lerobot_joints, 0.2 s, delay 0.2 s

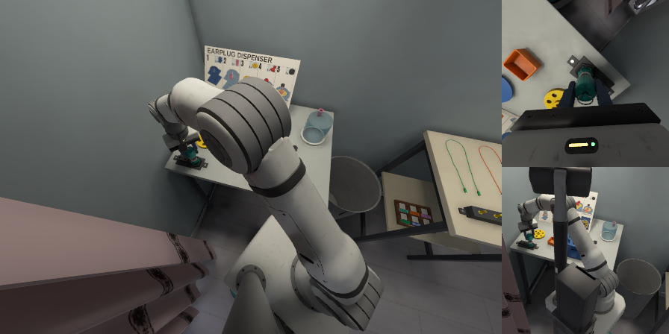R joints -85 41 83 0 56 -165, 109 617 86, 0 0 -100, -94 34 0, 36. Torso joints 443. Camera -26 191 656, 37 30 -88, 63 -78 0
{"j1.pos": -85.4, "j2.pos": 41.4, "j3.pos": 83.1, "j4.pos": 0.2, "j5.pos": 55.5, "j6.pos": -164.8, "grip.pos": 32, "t1.pos": 443.1}

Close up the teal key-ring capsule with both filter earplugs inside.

{"j1.pos": -85.4, "j2.pos": 42.0, "j3.pos": 83.4, "j4.pos": 0.2, "j5.pos": 54.7, "j6.pos": -164.7, "grip.pos": 23, "t1.pos": 443.1}
